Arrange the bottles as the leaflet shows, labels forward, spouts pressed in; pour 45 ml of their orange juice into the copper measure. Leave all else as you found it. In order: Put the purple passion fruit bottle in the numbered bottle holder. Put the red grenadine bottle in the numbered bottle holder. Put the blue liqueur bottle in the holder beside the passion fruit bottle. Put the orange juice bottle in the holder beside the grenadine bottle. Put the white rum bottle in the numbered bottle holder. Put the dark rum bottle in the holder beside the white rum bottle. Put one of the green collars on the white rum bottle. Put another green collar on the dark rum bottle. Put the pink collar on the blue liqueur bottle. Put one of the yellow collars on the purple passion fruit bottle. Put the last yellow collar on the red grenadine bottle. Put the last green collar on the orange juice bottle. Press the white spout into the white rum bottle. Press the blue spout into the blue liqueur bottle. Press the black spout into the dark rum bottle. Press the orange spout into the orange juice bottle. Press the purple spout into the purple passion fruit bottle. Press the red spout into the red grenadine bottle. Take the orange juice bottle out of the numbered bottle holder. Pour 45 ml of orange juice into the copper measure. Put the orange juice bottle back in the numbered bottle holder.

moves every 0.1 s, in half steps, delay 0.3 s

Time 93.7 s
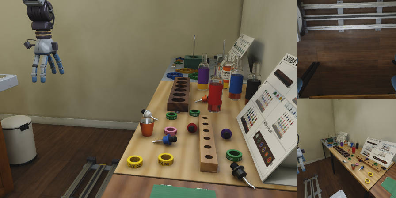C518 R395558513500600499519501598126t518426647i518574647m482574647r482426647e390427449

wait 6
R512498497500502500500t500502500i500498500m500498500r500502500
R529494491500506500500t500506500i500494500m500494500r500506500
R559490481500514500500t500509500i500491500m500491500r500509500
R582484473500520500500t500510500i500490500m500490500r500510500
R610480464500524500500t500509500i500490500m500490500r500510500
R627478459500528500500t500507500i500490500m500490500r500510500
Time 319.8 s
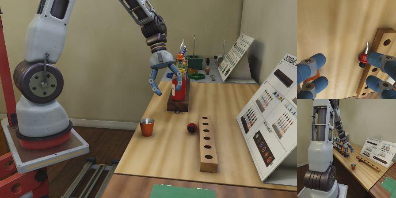C518 R518568482518591464594473479055t518465647i518535647m482535646r482465647e447448466

R531518451531588488500
R531518451530590490500
R531518451528590493500
R531518451525590496500
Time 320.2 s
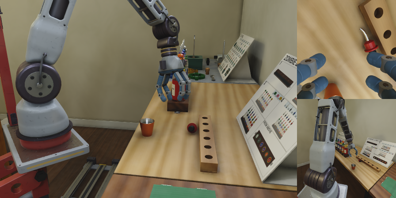C518 R523572473510597477560476424055t518465647i518535647m482535646r482465647e452449460

R527516456522584501500
R523514462518572503500
R518512471513556502500
R514508481509536501500
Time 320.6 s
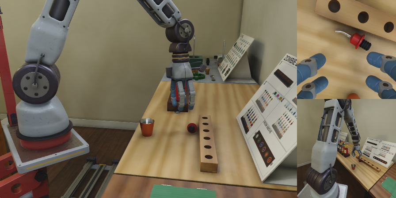C518 R530576463504600492501492400055t518465647i518535647m482535646r482465647e459451454

R507504490506520502500
R502502497502508501500
hold
hold
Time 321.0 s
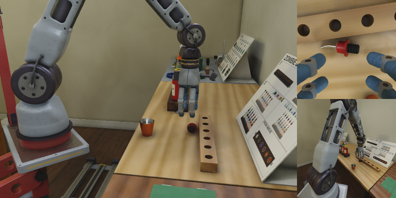C518 R533578458500600500467500406055t518465647i518535647m482535646r482465647e462453451

R497520500500502500500
R494542501500506500500
R494554501
R497546500
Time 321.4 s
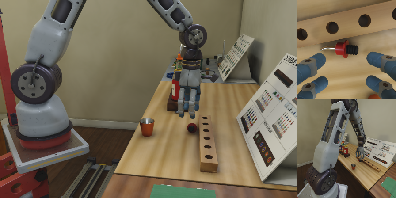C518 R533578458500600500465500407055t518465647i518535647m482535646r482465647e463453451

R500536500
R500526500
R500514500
hold
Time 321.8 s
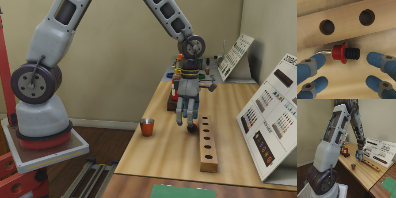C518 R532588458500600500462500407055t518465647i518535647m482535646r482465647e469456451

R500500500
Rt500503500i500496500m500497500r500504500
Rt500505500i500495500m500493500r500505500
Rt500505500i500495500m500495500r500505500
Rt500505500i500495500m500495500r500505500
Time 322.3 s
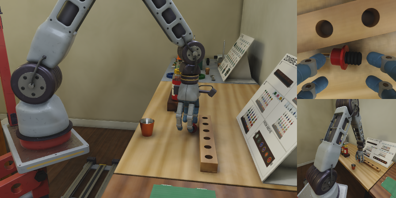C518 R532590458500600500462500407054t518465647i518535647m482535646r482465647e470457452

Rt500505500i500495500m500495500r500506500
Rt500502499i500497499m500497499r500503499
Rt500506499i500490498m500491498r500510498
Rt500511497i500483495m500484496r500516495
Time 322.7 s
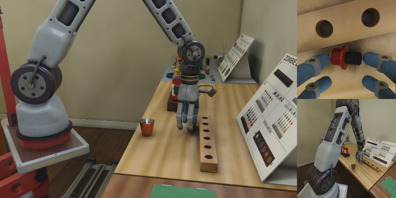C518 R532590458500600500462500407041t518472647i518529647m482528647r482472647e470457452

Rt500514496i500480494m500482495r500518494
Rt500510497i500486496m500491497r500508497
Rt500507499i500489497m500501501r500499501
Ri500491498r500495503
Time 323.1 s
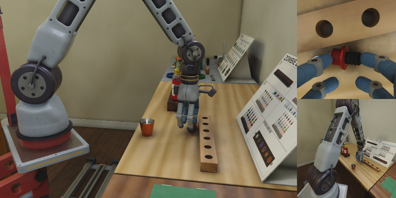C518 R532590458500600500462500407033t518476646i518525646m482514643r482487642e470457452

Rt500503500i500493499m500506503r500494503
Rt500501500i500495499m500506502r500494502
Ri500496499m500506501r500494501
R497502500t500499500i500498499m500506501r500495501
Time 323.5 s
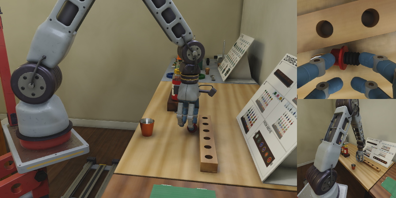C518 R532590458500600500462500407031t518478646i518524646m482515644r482485644e469457451

R490498500r500496501
R482492501i500499500m500503501r500497501
R466492502
R456498503r500498500
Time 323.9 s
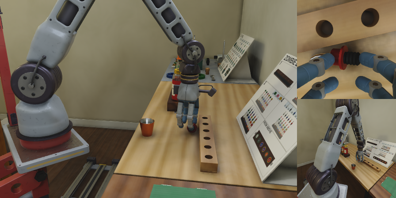C518 R532590458500600500462500407032t518476646i518524646m482521645r482479645e469457451

R459506502t500498501i500502501m500503501r500497501
R472510502t500497501i500503501m500504501r500496501
R484508501t500494500i500506500m500507500r500493500
Rt500492500i500508500m500509500r500491500
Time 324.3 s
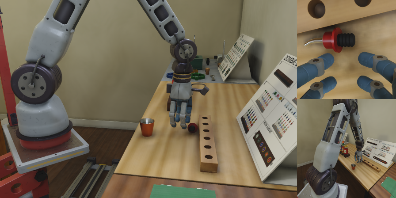C518 R524589459500600500462500407032t518476646i518524647m482523646r482477646e464454452

Rt500492500i500509500m500509500r500491500
Ri500506500
Rt500497500
hold
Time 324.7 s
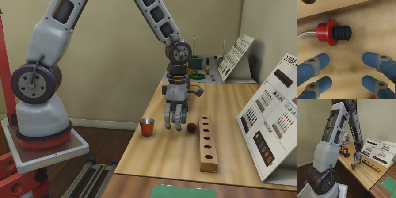C518 R522590459500600500462500407049t518467646i518532647m482532647r482468647e464454452

hold
hold
R502470501500494500500t500503500i500496500m500496500r500504500
R503444502500486500500t500505500i500495500m500495500r500505500
R506444505500458500500t500505500i500495500m500495500r500505500
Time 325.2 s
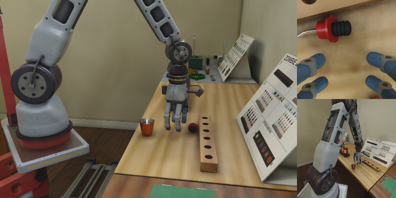C518 R522590459500600500462500407055t518465646i518535647m482535647r482465647e464454452

R510472507499432502500t500505500i500494500m500495500r500505500
R511488508499414502500t500502500i500499500m500499500r500501500
R512492511500408500500t500504499i500493498m500493498r500507498
R512494511500408500500t500501500i500498500m500498500r500502500
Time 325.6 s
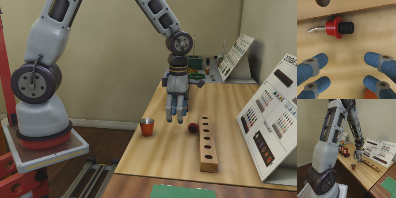C518 R523582459500600500481500402045t518469647i518530647m482531647r482469647e458451451

R512494511498408499500t500502499i500496499m500497499r500503499
R513494509497408500500t500507499i500490498m500490498r500510498
R513494509499408502500t500500501i500499500m500499500r500501500
R513496509499412502500t500499501i500504501m500503501r500497501
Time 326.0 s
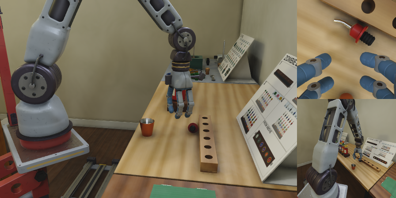C518 R525580461500600499542500409037t518473646i518526646m482526646r482474646e459451452

R510494510499420502500t500497501
R507496508499440502500
R505498504500462500500i500501500
R502498501500482500500
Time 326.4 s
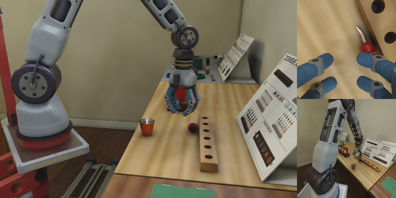C518 R528579463500600498588499452034t518474647i518524646m482525646r482475646e460452453

R500498500
hold
hold
R501500498500510500500t500496500i500504500m500504500r500496500
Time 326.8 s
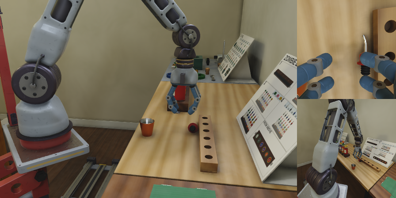C518 R528578464499600498597500474037t518474647i518526646m482526646r482474646e460452454

R502500497501522498500t500493500i500507500m500507500r500493500
R505500494501544498500t500492500i500509500m500508500r500492500
R506500492501562498500i500506500m500506500r500494500
R507500490500576500500
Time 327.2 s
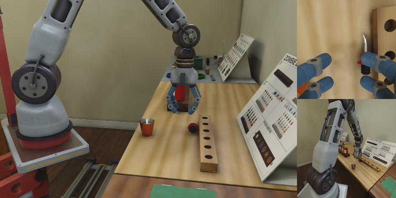C518 R529578464500600498595500468044t518470647i518529647m482530646r482470646e460452453

R508498489501582498500
R508500489501584498500
R508500489503586500500
R508500489503586500500
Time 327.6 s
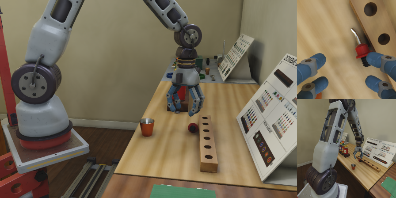C518 R530578462500600499568499427054t518465647i518535647m482535646r482465646e461452453

R507498488500586500500
R505500489500580500500
R507500490500572500500
R506500492501554498500
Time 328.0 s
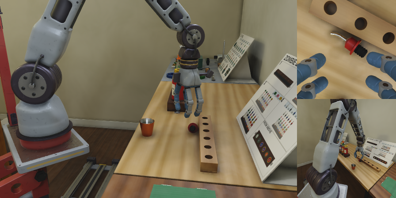C518 R532578460500600500515500401054t518465647i518535647m482535646r482465646e462453451

R504500495500534500500
R501500498500516500500
R500500500500506500500
hold
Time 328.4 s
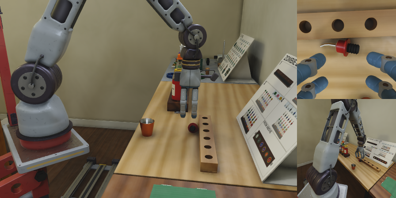C518 R533578458500600500475500403054t518465647i518535647m482535646r482465646e462453451

hold
hold
R500520500500504500500
R500542500500508500500
R500552500500508500500
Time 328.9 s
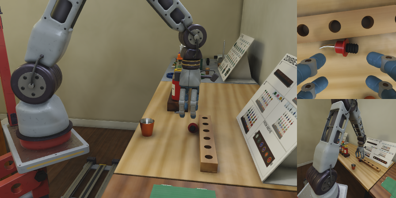C518 R533578458500600500473500404054t518465647i518535647m482535646r482465646e462453451

R500546500
R500536500
R500526500
R500512500
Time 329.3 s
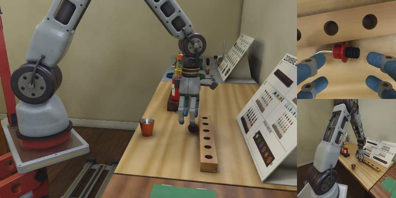C518 R533586458500600500468500405054t518465647i518535647m482535646r482465646e468456451

hold
hold
Rt500502500i500498500m500498500r500501500
Rt500505500i500495500m500495500r500505500
